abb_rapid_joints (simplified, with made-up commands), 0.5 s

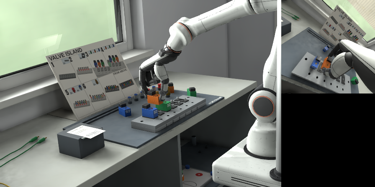R joints -6 -20 132 -19 35 5, 507 49 113, 2 -1 -100, 100 -3 2, 29, tips 20 33 176, 20 103 177, 9 64 89, -14 61 79, -31 59 72. Torso joints 403. Base. Camera -564 1422 656, 61 -74 -29, -78 -62 -8
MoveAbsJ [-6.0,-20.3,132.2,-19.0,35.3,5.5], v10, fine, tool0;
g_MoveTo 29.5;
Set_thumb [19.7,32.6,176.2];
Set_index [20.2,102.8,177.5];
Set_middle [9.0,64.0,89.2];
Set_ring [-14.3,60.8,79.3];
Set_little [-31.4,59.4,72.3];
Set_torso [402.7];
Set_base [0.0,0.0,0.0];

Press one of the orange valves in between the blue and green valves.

MoveAbsJ [-4.4,-19.6,134.5,-13.4,31.5,0.1], v50, fine, tool0;
g_MoveTo 14.3;
Set_thumb [23.1,71.6,164.3];
Set_index [26.4,64.2,165.7];
Set_middle [9.0,63.4,89.6];
Set_ring [-14.8,60.5,79.2];
Set_little [-30.8,59.4,72.4];
Set_base [0.0,-0.1,0.0];
